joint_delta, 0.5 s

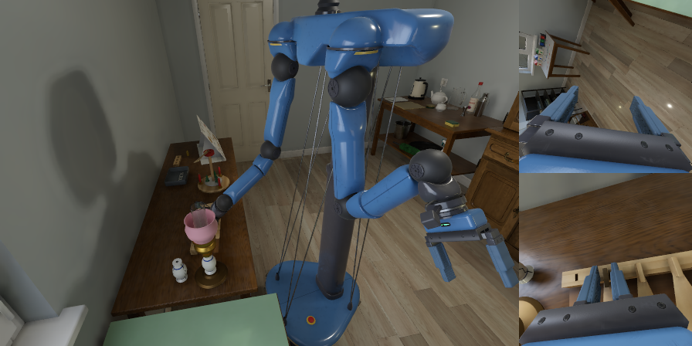R joints -16 8 56 -42 -32 -119, 566 -155 815, 66 -17 -73, -26 -97 0, 22. L joints 92 6 140 0 -103 99, 68 649 1229, -2 68 -73, 17 -72 -67, 94. Torso joints 844. Base. Camera 551 825 1668, -27 -82 -50, -94 33 -5

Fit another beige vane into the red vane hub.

R500499502502499498480 B500500500
